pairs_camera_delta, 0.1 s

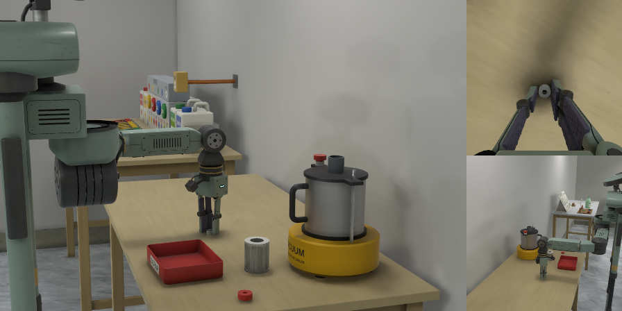R -61 195 1855, -1 98 19, -71 -14 69, 25. Base. Camera 557, 0 -98 -19

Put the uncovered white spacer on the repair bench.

position x=+0 y=+0 z=+0 grip=+11 | base forward=+0 left=+0 turn_left=+0.0
